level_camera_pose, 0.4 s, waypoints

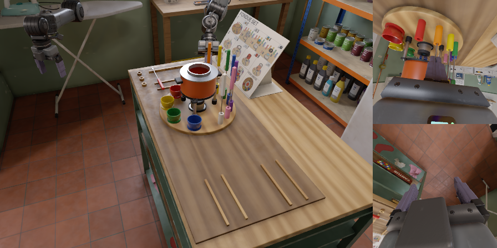R -594 612 1059, 0 100 0, -95 0 30, 94. L 100 602 1074, -3 67 -74, 100 0 -4, 2. Base. Camera 735, 0 65 76, 100 0 0
R351653515500600500405500530094 L525651519497567426600500496002 B500500500

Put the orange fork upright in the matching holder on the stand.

L525652519497567426600500496017
